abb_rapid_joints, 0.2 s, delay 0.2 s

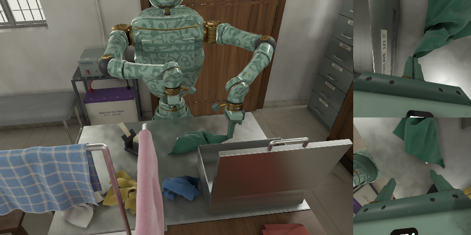R joints 93 8 -88 84 119 -108 19, 490 19 131, 0 3 -100, 100 2 0, 90. L joints 102 44 -109 87 107 -71 -24, 589 253 85, 21 -8 -97, -98 -2 -21, 2. Torso joints 290. Base. Camera 1381 25 769, -81 0 -59, 3 100 -3
T_ROB_R: MoveAbsJ [93.4,8.5,-87.7,83.9,119.2,-108.2,18.7], vmax, fine, tool0;
T_ROB_R: g_MoveTo 90.4;
T_ROB_L: MoveAbsJ [102.2,43.7,-109.2,87.5,107.1,-71.3,-24.2], vmax, fine, tool0;
T_ROB_L: g_MoveTo 2.3;
Set_torso [290.3];
Set_base [0.0,0.0,0.0];

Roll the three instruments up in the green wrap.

T_ROB_R: MoveAbsJ [94.6,-4.8,-88.8,70.4,120.1,-109.4,19.1], vmax, fine, tool0;
T_ROB_R: g_MoveTo 100.3;
T_ROB_L: MoveAbsJ [102.2,43.6,-109.3,87.5,107.1,-71.3,-24.1], vmax, fine, tool0;
T_ROB_L: g_MoveTo 4.3;
Set_base [0.0,-0.1,0.0];
